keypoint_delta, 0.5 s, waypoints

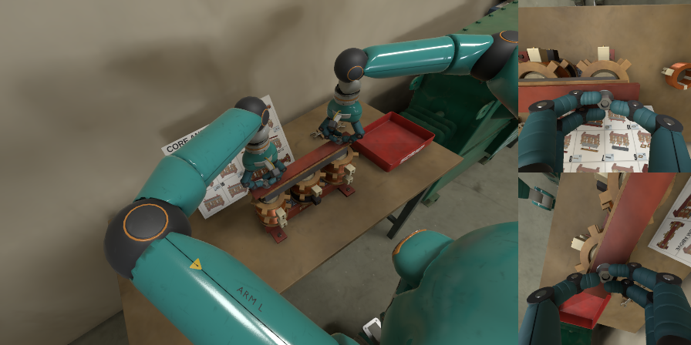R 164 526 523, 0 100 2, -84 0 54, 7, tips 0 -14 129, 12 13 130, -12 6 130. L -66 526 387, -1 100 -1, -89 -1 -46, 7, tips 0 15 130, 12 -12 131, -12 -6 129. Base. Camera 755, -12 77 63, 99 16 0

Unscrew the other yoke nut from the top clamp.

R496499497495499526508500473t500505498i500495497m500497499 L503499498525500492472500507t500493497i500505498m500502498 B500500500
